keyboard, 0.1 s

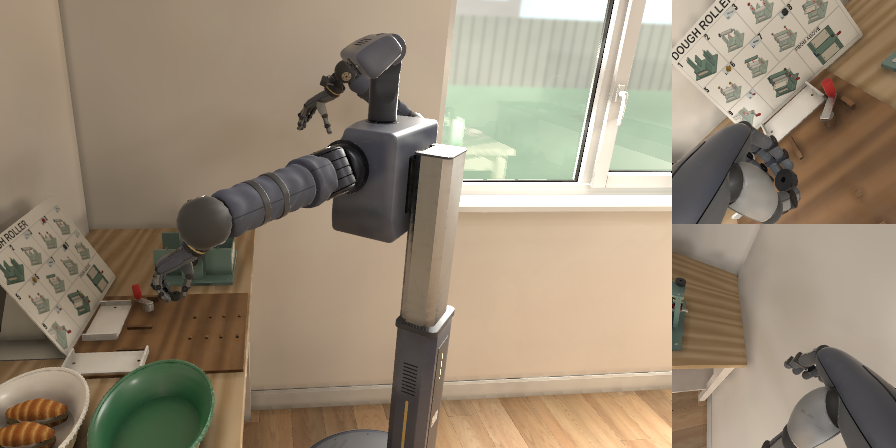R -62 314 1797, 0 100 0, -87 0 50, 96, tips 15 -12 123, 21 106 124, 4 106 125, -13 107 122, -28 104 102. L -375 623 1163, 0 100 0, 100 0 2, 19, tips 15 -29 124, 21 -62 125, 4 -64 125, -12 -59 122, -28 -60 110. Base. Camera 731, 1 34 94, 100 -4 0

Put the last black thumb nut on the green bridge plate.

L> a1 r10 w22 e1 x15
